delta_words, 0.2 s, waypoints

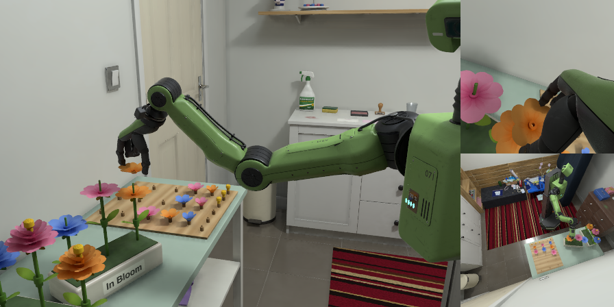R -256 361 1027, -2 100 -7, -83 2 56, 43, tips 15 6 125, 15 84 125, 7 43 68, -10 42 61. Base. Camera 643, 0 30 95, 100 1 0

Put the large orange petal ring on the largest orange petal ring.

R left 4 down 15 near 4 tipaway 0 close 15t500503500i500497500m500500500r500500500
